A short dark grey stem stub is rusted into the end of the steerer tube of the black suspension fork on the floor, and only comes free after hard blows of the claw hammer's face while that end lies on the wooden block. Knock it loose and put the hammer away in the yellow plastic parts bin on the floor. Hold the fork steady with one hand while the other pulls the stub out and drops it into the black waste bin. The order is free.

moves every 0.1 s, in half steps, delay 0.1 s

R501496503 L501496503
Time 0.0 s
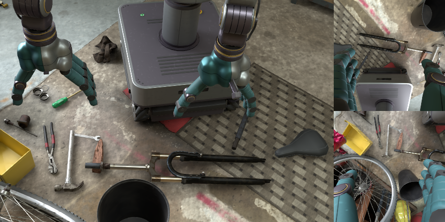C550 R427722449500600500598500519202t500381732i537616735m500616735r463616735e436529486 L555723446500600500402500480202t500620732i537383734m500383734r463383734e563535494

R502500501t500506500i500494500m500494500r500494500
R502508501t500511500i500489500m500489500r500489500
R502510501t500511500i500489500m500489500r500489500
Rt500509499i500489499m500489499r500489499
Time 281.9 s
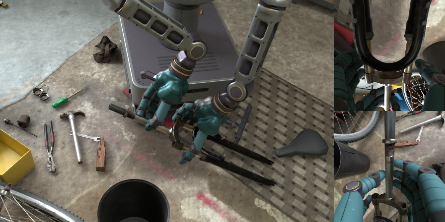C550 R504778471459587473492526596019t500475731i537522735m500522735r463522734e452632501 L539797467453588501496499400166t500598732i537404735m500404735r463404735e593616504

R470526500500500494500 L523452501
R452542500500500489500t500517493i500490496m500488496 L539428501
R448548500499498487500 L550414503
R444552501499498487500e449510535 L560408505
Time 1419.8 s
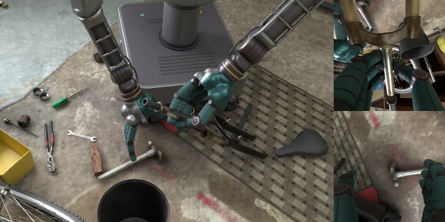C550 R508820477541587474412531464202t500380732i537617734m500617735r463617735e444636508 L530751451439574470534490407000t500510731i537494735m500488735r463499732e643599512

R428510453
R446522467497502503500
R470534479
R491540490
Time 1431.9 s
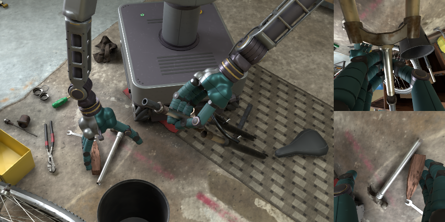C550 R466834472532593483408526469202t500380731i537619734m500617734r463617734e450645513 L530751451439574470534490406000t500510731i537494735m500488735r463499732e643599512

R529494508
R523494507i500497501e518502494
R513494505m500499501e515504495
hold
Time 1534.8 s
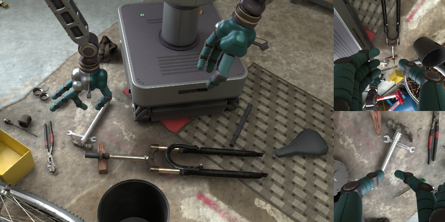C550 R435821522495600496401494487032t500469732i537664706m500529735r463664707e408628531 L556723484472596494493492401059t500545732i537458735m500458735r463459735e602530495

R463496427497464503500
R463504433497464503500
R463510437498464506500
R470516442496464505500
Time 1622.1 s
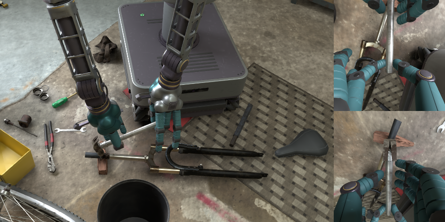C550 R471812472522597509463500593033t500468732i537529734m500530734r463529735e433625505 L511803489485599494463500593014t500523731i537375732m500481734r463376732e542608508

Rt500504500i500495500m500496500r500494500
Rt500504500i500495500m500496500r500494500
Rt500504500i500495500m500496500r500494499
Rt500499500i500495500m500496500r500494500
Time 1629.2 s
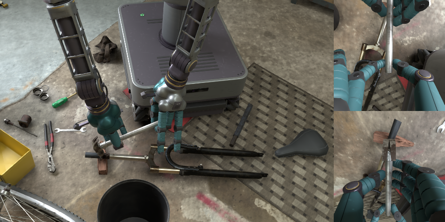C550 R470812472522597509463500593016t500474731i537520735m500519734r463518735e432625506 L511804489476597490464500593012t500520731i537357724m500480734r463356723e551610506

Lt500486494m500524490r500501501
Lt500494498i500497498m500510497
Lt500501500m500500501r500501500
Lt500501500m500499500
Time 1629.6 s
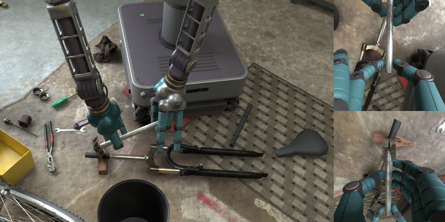C550 R470812472522597509463500593016t500474731i537520735m500519734r463518735e432625506 L511804489476597490464500593012t500520731i537362727m500480734r463357724e551610506

Lt500502499m500499499r500498498
Lt500502500m500498499r500494496
Lt500505499i500495497m500496499r500493495
Lt500507500i500486490m500494500r500488492
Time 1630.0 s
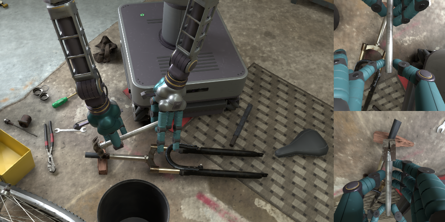C550 R470812472522597509463500593016t500474731i537520735m500519734r463518735e433625506 L511804489476597490464500593018t500523731i537360726m500478734r463365729e551610506

Li500488491m500496500r500479485
Li500491493m500498501r500481487
Lt500501501i500491492
L499494502i500488490r500487489e495500502
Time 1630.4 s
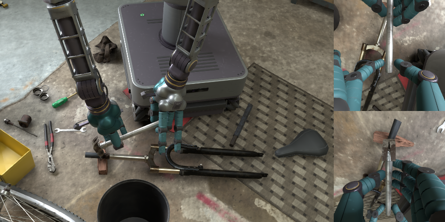C550 R470812472522597509463500593016t500474731i537520735m500519734r463518735e433625505 L511803489476597490464500593029t500530731i537349717m500473734r463350719e550609506

L499490502i500489491m500502500r500489490e491496501
Lt500495500m500505500e496496500
L500494500m500505500r500496496
Lt500495500m500505500
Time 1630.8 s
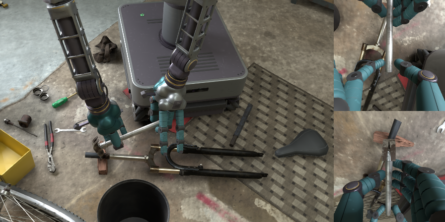C550 R470812472522597509463500593016t500474731i537520735m500519734r463518735e433625505 L511803490476597490464500593027t500529732i537336707m500474735r463337708e549608506

Lt500495500m500505500
Lt500495500m500506500
Lt500498499m500504498
Lt500492497i500504503m500515494r500506506
Lt500485493i500509508m500525488r500510508
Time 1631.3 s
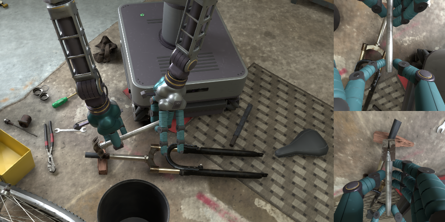C550 R470812472522597509463500593016t500474731i537520735m500519734r463518735e433625505 L511803489476597490464500593017t500524732i537336707m500478735r463336706e549608506

Lt500482492i500511509m500529487r500510508
Lt500481492i500510508r500510508
Lt500482493i500510508r500510507
Li500510507r500511507
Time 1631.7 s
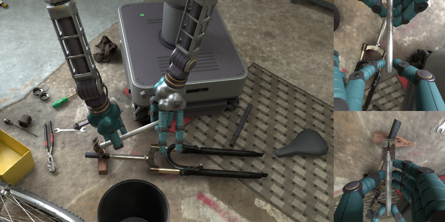C550 R470812472522597509463500593016t500474731i537520735m500519734r463518735e432625505 L511803489476597490464500593014t500522731i537348717m500480734r463347716e549608506

Li500511507r500511507
Li500507505r500511507
Li500508505r500511506
Lt500489496i500504502m500518493r500504502
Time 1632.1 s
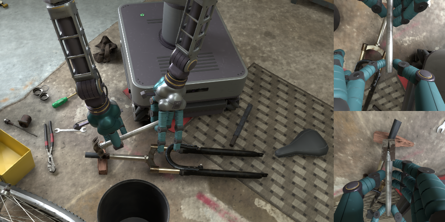C550 R470812472522597509463500593016t500474731i537520735m500519734r463518735e432625505 L511803489476597490464500593014t500522731i537358724m500480734r463361725e549608506

Lt500498499i500500499m500503499r500495497
Lt500501500i500495496m500499500r500491495
Lt500502500i500495497m500499500
Lt500502500m500499500
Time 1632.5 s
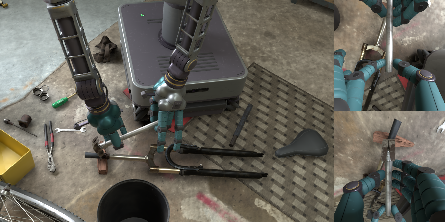C550 R470812472522597509463500593016t500474731i537520735m500519734r463518735e433625505 L511803489476597490464500593018t500524731i537359724m500478735r463359724e549608506

Rt500516494i500488495 Lt500502500m500498500
Lt500504499m500496499
hold
Lt500502500i500495497r500495497
Lt500502501i500487491m500499501r500487491
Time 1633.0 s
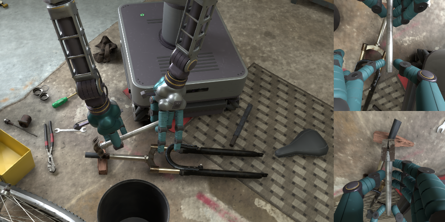C550 R471812472522597509463500593016t500474731i537519734m500519734r463518735e433625506 L511803489476597490464500593025t500527731i537357723m500475734r463358723e549608506

L500494500i500484488m500499501r500484488
L500492500i500487490r500486489
L498490499t500497500i500489491m500504500r500489491e493498501
Lt500496500m500505500
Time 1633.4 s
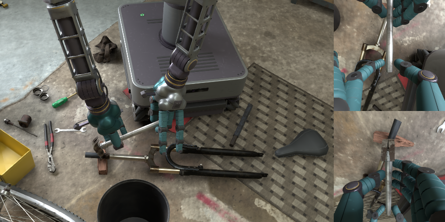C550 R470812472522597509463500593016t500474731i537519734m500519734r463518735e433625506 L511802489476597490464500593028t500529732i537342712m500473735r463343712e549608506

L499496502t500496500m500505500
Lt500496500m500505500
Lt500496500m500501500
Lt500496499i500499499m500509497r500502502
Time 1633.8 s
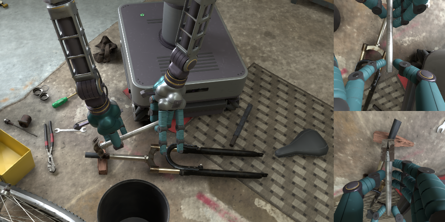C550 R471812472522597509463500593016t500474731i537519734m500519734r463518735e433625506 L511802489476597490464500593020t500526732i537338709m500477735r463336707e547607506

Lt500489496i500503502m500519492r500509508
Lt500483493i500508507m500529487r500510508
Lt500483492i500511508m500528487r500510508
Lt500482492i500509507m500529487r500510508
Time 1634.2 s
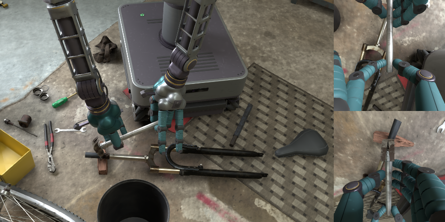C550 R471812472522597509463500593016t500474731i537519734m500519734r463518735e433625506 L511802489476597490464500593016t500524731i537346716m500479734r463345714e548607506

Lt500482493i500508506r500510507
Li500510507r500511507
Li500505503r500510506
Lt500485494m500525490r500508505
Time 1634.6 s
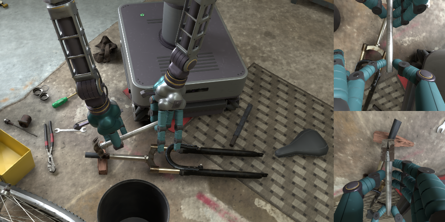C550 R471812472522597509463500593016t500474731i537519734m500519734r463518735e433625506 L511802489476597490464500593016t500524731i537357724m500479734r463357723e548607506

Lt500494498i500497498m500511497r500500501
Lt500501500i500496498m500499500r500495497
Lr500494496
Lt500502500m500499500
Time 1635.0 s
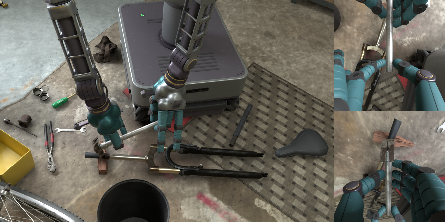C550 R471812472522597509463500593016t500474731i537519734m500519734r463518735e433625506 L511802489476597490464500593019t500525731i537354722m500478735r463358724e547607506

Lt500502499m500499499
Lt500503499m500497499
hold
Lt500501500m500498500
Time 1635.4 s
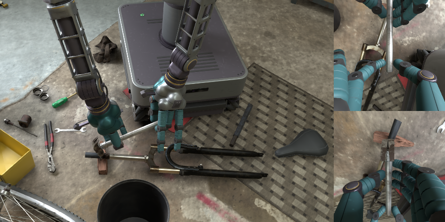C550 R470812472522597509463500593016t500474731i537519734m500519734r463518735e433625506 L511802489476597490464500593024t500527731i537357723m500475734r463355722e547607506

L500498500t500501501i500490493m500498501r500492494
L502500501t500501501i500479483m500500501r500480485
Lt500497501m500504500
Lm500505500
Lt500496500m500505500
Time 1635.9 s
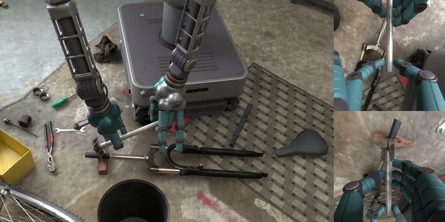C550 R470812472522597509463500593016t500474731i537519734m500519734r463518735e433625506 L511802489476597490464500593026t500529732i537343713m500474735r463339710e548608506

Ri500490496 Lt500495500m500505500
L500498500t500499500m500503499
Lt500492497i500500499m500513495r500502502
Lt500485494i500505504m500524490r500507506
L499496502t500482492i500509508m500528487r500512510
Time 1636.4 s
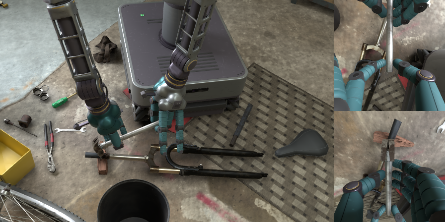C550 R470812472522597509463500593016t500474731i537519734m500519734r463518735e433625506 L511802489476597490464500593018t500525732i537340710m500479735r463337708e548608506

Li500509507r500512509
Lt500482493i500507505m500528488r500510508
Li500507505r500510507
Li500506504r500511507
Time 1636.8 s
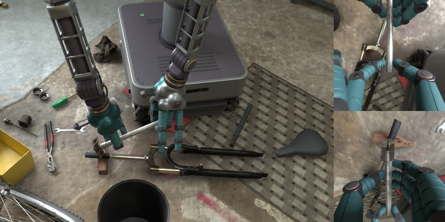C550 R470812472522597509463500593016t500474731i537519734m500519734r463518735e432625506 L511802489476597490464500593015t500523731i537352720m500480734r463350719e548608506

Li500506504r500506504
R502492501499500502500
R502488501498500504500 Li500504502
R502482501496500509500
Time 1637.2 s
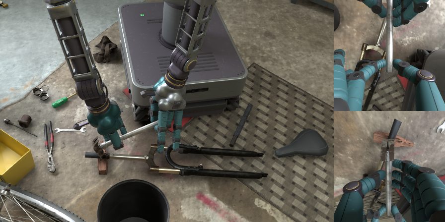C550 R470812472522597509463500593016t500474731i537519734m500519734r463518735e433625505 L511802489476597490464500593015t500523731i537359725m500480734r463364728e548608506

R500470500494500515500 Li500503501
R500462500494500519500 Li500505503r500496497
R500460500494500519500 Li500506503
R501460503497500518500 Li500506503
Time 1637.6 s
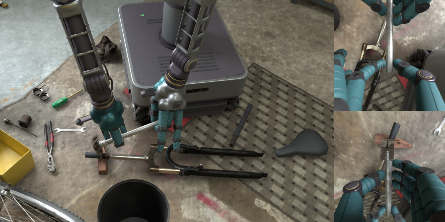C550 R470809472514599504464501593017t500474732i537519734m500519734r463518735e441615494 L511802489476597490464500593015t500523731i537363727m500480734r463362727e548608506

R502462505497500518500
R505464504499500519500 Li500504502
R502468501499498519500 Li500504502
R499476497498498514500
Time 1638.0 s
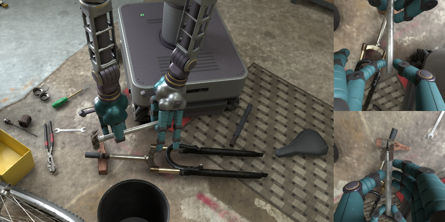C550 R470803473504600500464502593017t500474732i537519734m500519734r463518735e467605480 L511802490476597491464500593015t500523731i537369730m500480734r463365729e548608506

R499482497
hold
R499490497
Li500502500m500527488
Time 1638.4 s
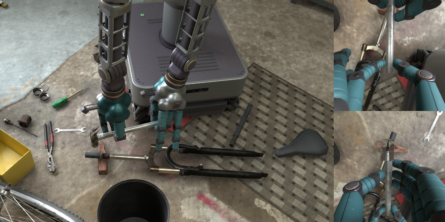C550 R470800472499600499464500593017t500474732i537519734m500519734r463518735e480602478 L511802489476597490464500593014t500523731i537372731m500481734r463365729e548608506

hold
R500496500499500502500t500516494i500491497m500492497r500491497
Rt500507498i500496499m500496499r500496499 Li500501500
Rt500499500i500501500m500501500r500501500
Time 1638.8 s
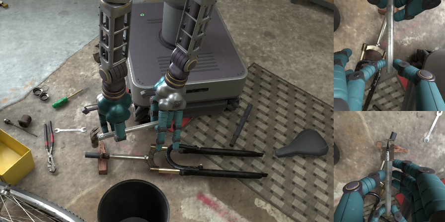C550 R470801472498600499463500593017t500474732i537519734m500519734r463518735e481603478 L511802489476597490464500593014t500523731i537375732m500480734r463365729e548608506

Rt500499500
Rt500499500i500501500m500502500r500502500
Rt500496500i500506500m500506500r500506500
Rt500492500i500510500m500511500r500512500
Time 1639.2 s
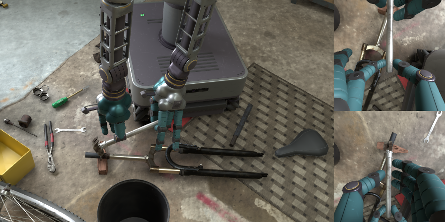C550 R470800472498600499464500593019t500473732i537520734m500520734r463519735e481602478 L511802489476597490464500593014t500523731i537376732m500481734r463365729e548608506

Rt500494500i500509500
R499496502t500497500i500506500
hold
hold
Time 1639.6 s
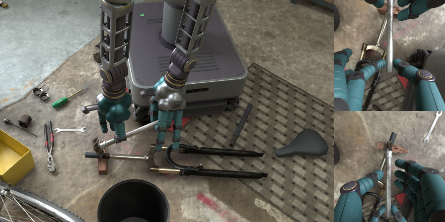C550 R470800472498600499464500593035t500466732i537530734m500530734r463530735e482603478 L511802489476597490464500593014t500523731i537376732m500481734r463365729e547608506

hold
R503504503502500496500t500501500r500499500
R504512502504500491500i500499500m500499500
R502518501505500487500
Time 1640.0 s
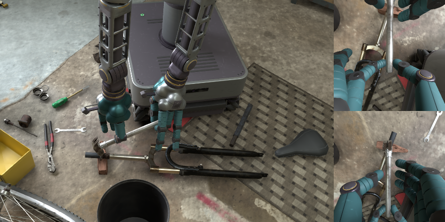C550 R470801472499600500464500593036t500467732i537530734m500531734r463530735e480603478 L511802489476597490464500593014t500523731i537376732m500481734r463365729e547608506

R501518498504500484500
R500516500504500484500
R497518497503500482500
R497522497504500480500
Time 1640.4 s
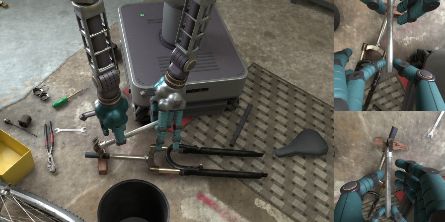C550 R471806472507600505463498593034t500467732i537530734m500530734r463530735e456609485 L511802489476597490464500593014t500523731i537376732m500481734r463365729e547608506

R496524498504502480500e392576596
R500520500501502481500
R500514500500502485500
hold
